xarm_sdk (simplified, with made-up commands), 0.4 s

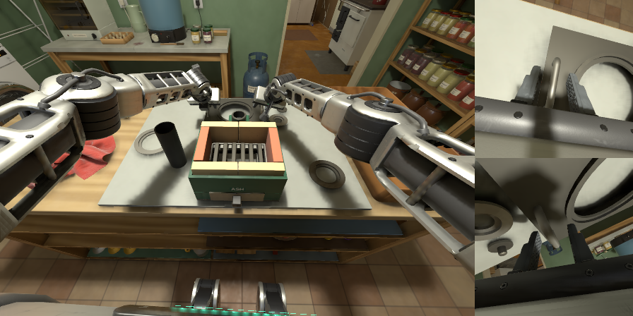R 738 -62 70, 64 22 -74, -4 97 26, 40. L 731 152 70, 64 3 -76, 5 -100 1, 40. Base. Head 3 50. Camera 117 4 470, 64 3 -77, 5 -100 0
right.set_servo_cartesian([738.3, -61.6, 69.5, 160.6, 38.5, 169.8])
right.set_gripper_position(309)
left.set_servo_cartesian([730.6, 152.4, 70.4, 179.6, -40.1, 2.9])
left.set_gripper_position(306)
base.move(0.0, 0.0, 0.0)
head.move(2.9, 49.9)

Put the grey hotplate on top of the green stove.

right.set_servo_cartesian([738.4, -61.3, 69.6, 160.7, 38.6, 169.8])
right.set_gripper_position(0)
left.set_servo_cartesian([730.5, 152.3, 70.2, 179.6, -40.2, 2.9])
left.set_gripper_position(0)
head.move(2.8, 49.9)
